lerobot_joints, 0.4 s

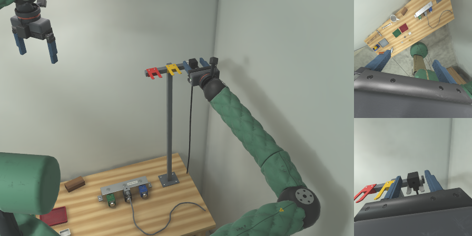R joints 87 38 -81 90 45 -10 42, 1011 -27 1460, 70 71 0, 71 -70 0, 60. L joints -4 137 32 111 142 -90 37, 561 314 1650, 0 0 -100, 0 -100 0, 110. Torso joints 870. Camera -249 -514 2298, 70 31 -64, 41 -91 1
{"right_j1.pos": 87.4, "right_j2.pos": 37.8, "right_j3.pos": -81.1, "right_j4.pos": 90.1, "right_j5.pos": 44.8, "right_j6.pos": -9.6, "right_j7.pos": 42.5, "right_grip.pos": 55, "left_j1.pos": -4.5, "left_j2.pos": 137.4, "left_j3.pos": 31.9, "left_j4.pos": 110.6, "left_j5.pos": 141.9, "left_j6.pos": -90.5, "left_j7.pos": 37.1, "left_grip.pos": 100, "t1.pos": 870.2}

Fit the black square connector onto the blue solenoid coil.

{"right_j1.pos": 86.9, "right_j2.pos": 37.7, "right_j3.pos": -80.6, "right_j4.pos": 90.1, "right_j5.pos": 44.5, "right_j6.pos": -9.7, "right_j7.pos": 42.5, "right_grip.pos": 0, "left_j1.pos": -4.5, "left_j2.pos": 137.4, "left_j3.pos": 32.0, "left_j4.pos": 110.6, "left_j5.pos": 141.9, "left_j6.pos": -90.4, "left_j7.pos": 37.0, "left_grip.pos": 100, "t1.pos": 870.2}
